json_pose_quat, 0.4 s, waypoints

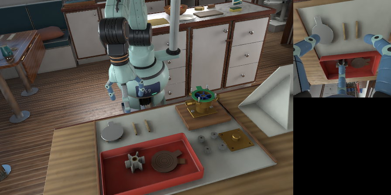R 434 -160 156, 0 2 -100, 60 80 1, 101, tips 0 -59 147, 51 29 146, -50 29 147. Base. Camera 1073 -208 593, -81 15 -56, 24 97 -8
{"arm": {"position": [0.434, -0.160, 0.156], "rotation": [0.001, -0.317, -0.948, -0.008], "gripper": 0.101, "thumb": [0.000, -0.059, 0.147], "index": [0.051, 0.029, 0.146], "middle": [-0.050, 0.029, 0.147]}, "base": [0.000, 0.000, 0.000]}

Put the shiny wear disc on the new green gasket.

{"arm": {"position": [0.432, -0.243, 0.067], "rotation": [-0.002, -0.332, -0.943, -0.004], "index": [0.050, 0.029, 0.146]}}
